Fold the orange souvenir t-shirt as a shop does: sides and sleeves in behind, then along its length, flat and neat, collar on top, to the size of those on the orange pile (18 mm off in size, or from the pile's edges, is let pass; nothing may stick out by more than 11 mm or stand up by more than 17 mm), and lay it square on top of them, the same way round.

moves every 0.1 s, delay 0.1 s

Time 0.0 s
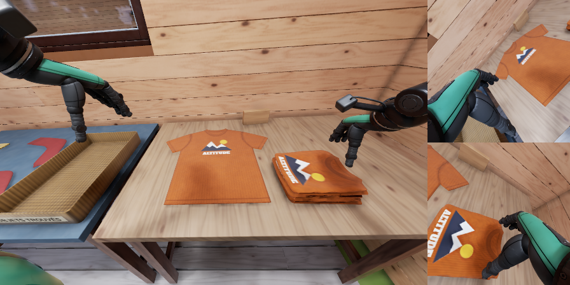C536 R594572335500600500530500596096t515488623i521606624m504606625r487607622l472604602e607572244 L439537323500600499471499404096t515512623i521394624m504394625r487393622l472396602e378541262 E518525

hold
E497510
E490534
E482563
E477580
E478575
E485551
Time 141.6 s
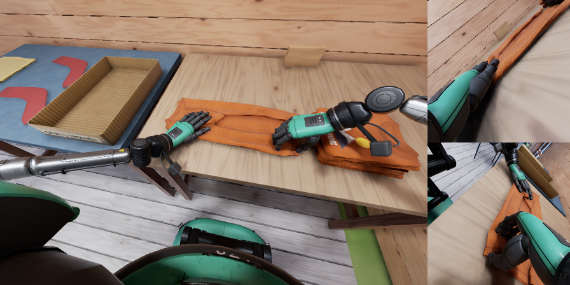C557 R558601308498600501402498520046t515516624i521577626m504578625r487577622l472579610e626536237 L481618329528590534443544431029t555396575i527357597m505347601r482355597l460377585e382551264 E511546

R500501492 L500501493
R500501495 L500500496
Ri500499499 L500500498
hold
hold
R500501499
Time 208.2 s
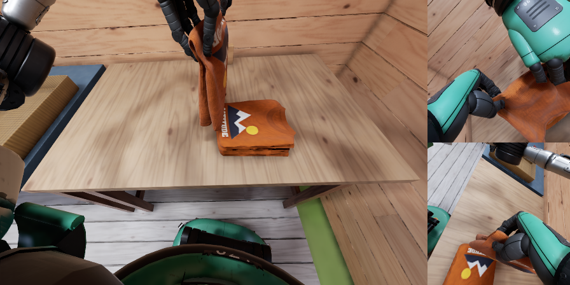C557 R497531317524597495405524522003t516541623i520559626m504558625r487553622l472554609e578509282 L504527352524597495406524522002t513460623i516443626m503444625r487450621l472449609e423524306 E511546

hold
hold
hold
hold
hold
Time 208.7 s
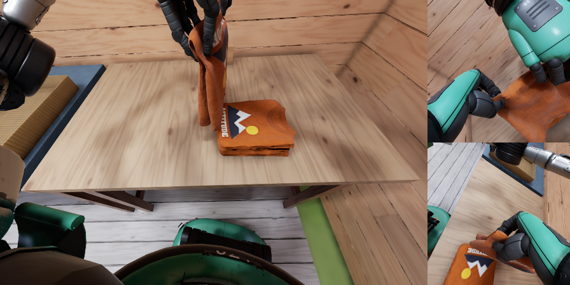C557 R497531317524597495405524522003t516541623i520559626m504558625r487553622l472554609e578509282 L504527352524597495406524522002t513460623i516443626m503444625r487450621l472449609e423524306 E511546

hold
hold
R504500499 L504499500
R509500499500499499500 L508499499500499499500
R513499499 L512500499
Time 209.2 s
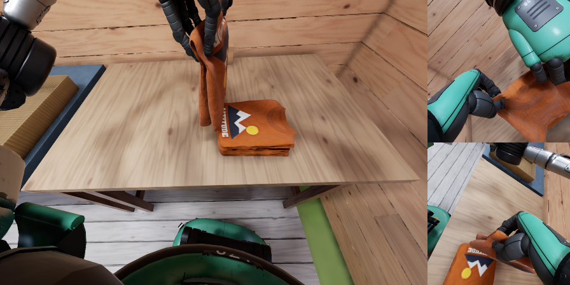C557 R498531317524597495405525521003t516541623i520559626m504558625r487553622l472554609e579509282 L505527352524597495406525521002t513460623i516443626m503444625r487450621l472449609e424524306 E511546

R515499499500499499500 L514500499500499499500
R518500498500499498500 L516500499500499499500
R520500498 L518499498500499498500
R522500498499499498500 L519499498500498498500
R523499498499498498500 L521499498500498498500
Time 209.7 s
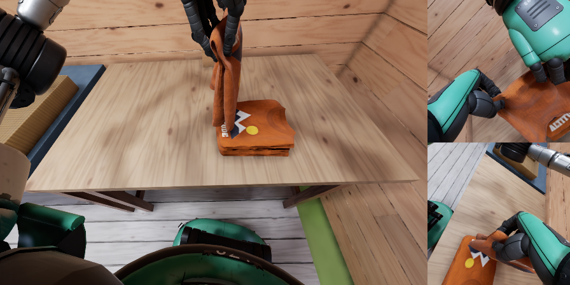C557 R507531316526596495406527519003t516541623i520559626m504558625r487553622l472554609e585510280 L513527351527596495406527519002t513460623i516443626m503444625r487450621l472449609e427525308 E511546

R525499498500498498500 L523500498500498497500
R527499498500498498500e517499491 L524500498500498497500
R528500497500498497500 L526500498500498497500e510498502
R529500497499498497500 L527500498500498498500
R530499497499498497500 L528499498500498497500
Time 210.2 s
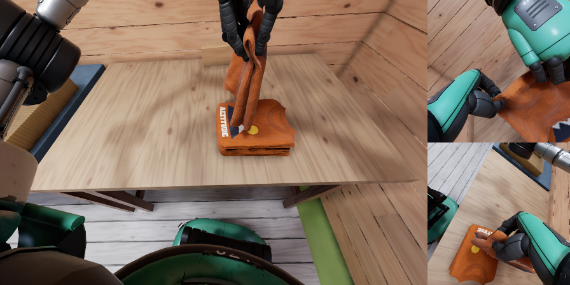C557 R521531315530595496406531516003t516541623i520559626m504558625r487553622l472554609e593511275 L526527350531595496406531516002t513460623i516443626m503444625r487450621l472449609e433525309 E511546

R532500497499498497500 L528500498499497497500
R532500498500498497500 L529500498500497497500
R533500497500497497500 L530499497500497497500
R533500497500497497500 L530499497500498497500
R533499497499498497500 L529499498500498497500
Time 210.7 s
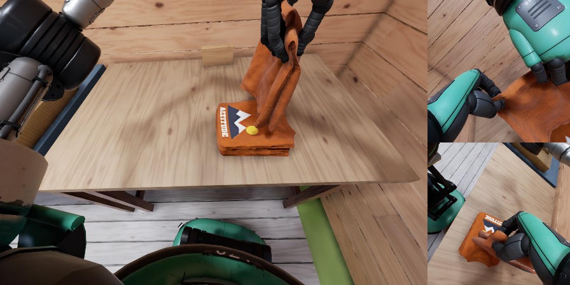C557 R537531314535594497407535512003t516541623i520559626m504558625r487553622l472554609e602514270 L540527349535594496407535512002t513460623i516443626m503444625r487450621l472449609e442525310 E511546

R532500497499498497500 L529500498500498497500
R532499498499498497500e514500487 L529500498500497497500e517497500
R531500498500498497500 L528500497500497497500e516496500
R530499497500498497500 L527499498500497497500
R528500496500498497500 L526500498500498497500
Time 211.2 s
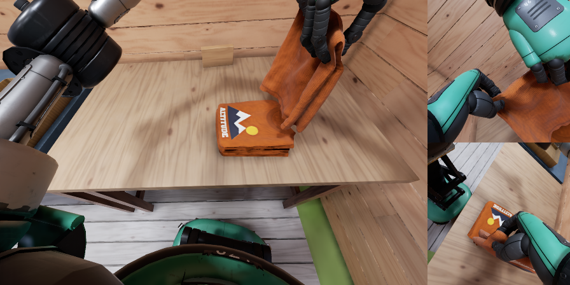C557 R554531313539592497408539508003t516541623i520559626m504558625r487553622l472554609e609515264 L555528349539592497409540508002t513460623i516443626m503444625r487450621l472449609e451524310 E511546

R527499498500498497500m500491496e510499488 L525499498500498497500
R526500498500498497500e510493486 L523500498500498498500
R524500498499498498500e509494486 L522500498500498498500
R522500498499498498500 L520500498500498498500
R521499498 L519498499500498498500
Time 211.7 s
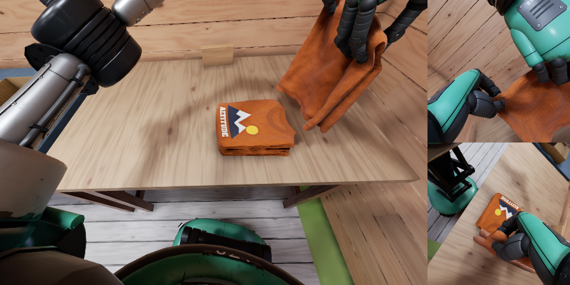C557 R566531312543590498410543505003t516541623i520559626m504558625r487553622l472554609e614514258 L567528348543590498410543505002t513460623i516443626m503444625r487450622l472449609e459524309 E511546

R518500498500499498500 L516500499500499498500
R516499499500499498500e505498492 L514500499500499498500
R513499499e504494492 L512500499e505499497
R511499498500499499500e503494492 L510499499500499499500e507498498
Re502498496
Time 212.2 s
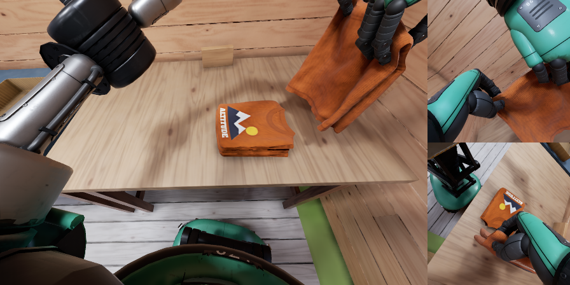C557 R574531311545589498411545503003t516541623i520559626m504558625r487553622l472554609e616513254 L574528347545589498411545503002t513460623i516443626m503444625r487450622l472449609e465523308 E511546

R502498500
hold
L499500499
hold
hold
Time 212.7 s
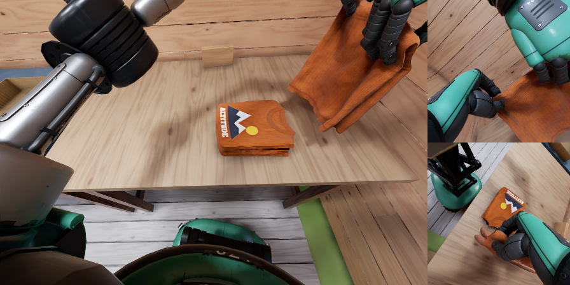C557 R575531311545589498411545503003t516541623i520559626m504558625r487553622l472554609e616513253 L575528347545589499411545503002t513460623i516443626m503444625r487450622l472449609e465523308 E511546

hold
hold
hold
hold
hold
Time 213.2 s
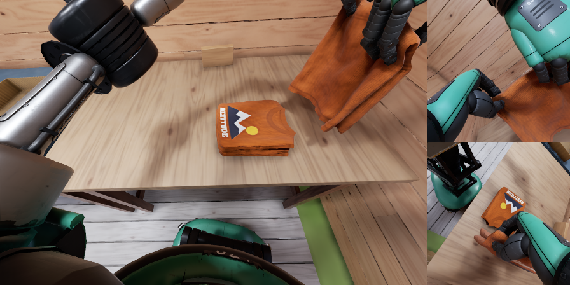C557 R575531311545589499411545503003t516541623i520559626m504558625r487553622l472554609e616513253 L574528347545589499411545503002t513460623i516443626m503444625r487450622l472449609e465523308 E511546

hold
hold
hold
R500504500 L500504500
R500508500500500499500 L500508500
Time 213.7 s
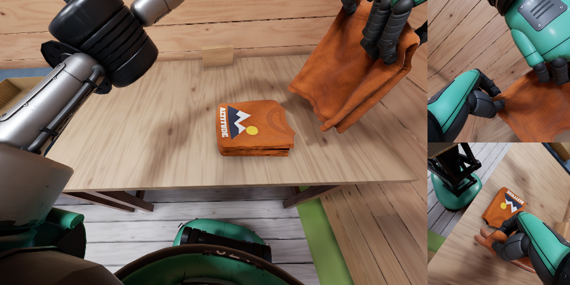C557 R575532311545589499411545503003t516541623i520559626m504558625r487553622l472554609e616513253 L575528347545589499411545503002t513460623i516443626m503444625r487450622l472449609e465523308 E511546

R500512500 L500512500
R500513500 L499514500500499499500
R499515500 L499516500
R499517500 L498516500
R498517500500499499500 L498517500
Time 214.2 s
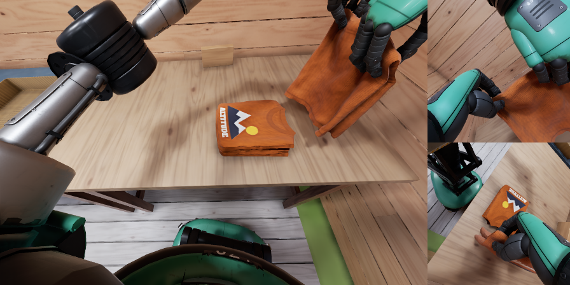C557 R575539312546589498411546503003t516541623i520559626m504558625r487553622l472554609e618516252 L574535347546589499411546503002t513460623i516443626m503444625r487450622l472449609e463528309 E511546

R499517499 L497517501500499499500
R498515499 L497516500
R497514500500499499500 L495514499
R493512500 L492512499500499499500
R488510499500499498500 L487510500500499498500
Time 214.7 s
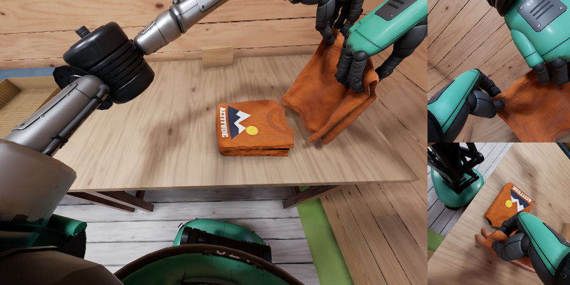C557 R573547312547588499412547501003t516541623i520559626m504558625r487553622l472554609e618519252 L572543347547588500412547501002t513460623i516443626m503444625r487450622l472449609e458534310 E511546

R482507499500499498500 L481508500499499498500
R477506499500499498500e493496510 L475506499500499498500e471508502
R474505499500499498500e491494512 L473505499500499498500e469507501
R475504499501499498500 L474504499500499497500e471508500
R477503499501499498500 L476503499
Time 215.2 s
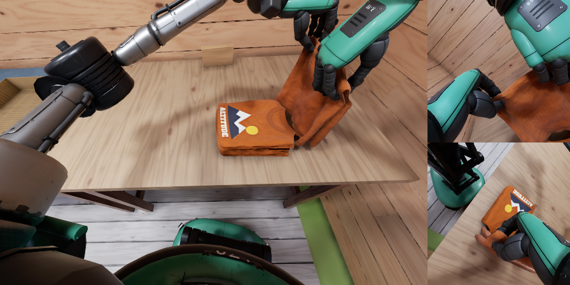C557 R563550311550586500414550500003t516541623i520559626m504558625r487553622l472554609e615517257 L561546347551586501414551500002t513460623i516443626m503444625r487450622l472449609e445538310 E511546

R478503500500499498500 L477504499500500498500
R479503500500500497500 L478503499500500498500
R480503499 L479503500500500498500
R481502499500500498500 L480502500500500498500
R483501499500499498500 L482502499499500498500
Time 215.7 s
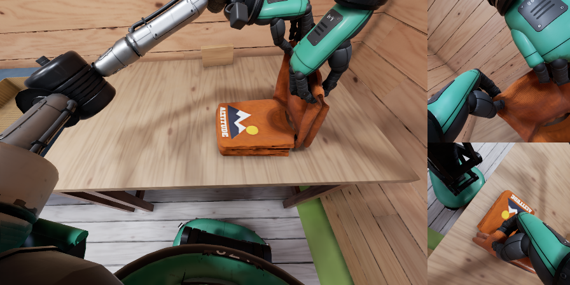C557 R553551311554584500416554499003t516541623i520559626m504558625r487553622l472554609e610516263 L550548347554584501416554500002t513460623i516443626m503444625r487450622l472449609e434542309 E511546

R485501499 L484501499499499498500
R486500499 L486500499
R488500499500500499500 L488500499500500499500t506470485
R491500500 L490500500
R495500500
